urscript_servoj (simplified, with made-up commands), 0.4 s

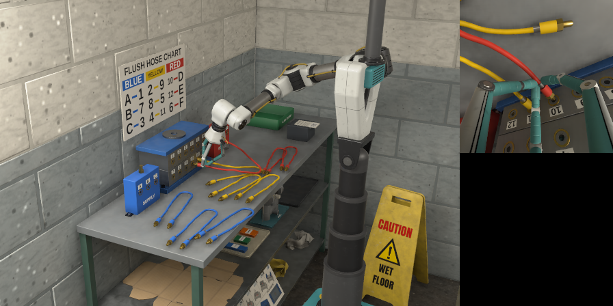R joints 72 14 -103 89 49 -76 48, 645 27 57, 37 -9 -92, 74 63 24, 2, tips 0 -4 197, 12 8 198, -4 1 197. Torso joints 499. Base. Camera -649 1847 1027, 50 -78 -38, -84 -54 1
servoj([1.2631, 0.2509, -1.8001, 1.5571, 0.8522, -1.3181, 0.8341])
rq_move(251)
set_thumb([0.000, -0.004, 0.197])
set_index([0.012, 0.008, 0.198])
set_middle([-0.004, 0.001, 0.197])
set_torso([0.499])
set_base([0.000, 0.000, 0.0000])

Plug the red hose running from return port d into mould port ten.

servoj([1.2608, 0.2404, -1.7972, 1.5174, 0.8586, -1.3016, 0.8117])
rq_move(170)
set_thumb([0.000, 0.028, 0.180])
set_index([-0.033, -0.019, 0.171])
set_middle([0.036, -0.021, 0.171])
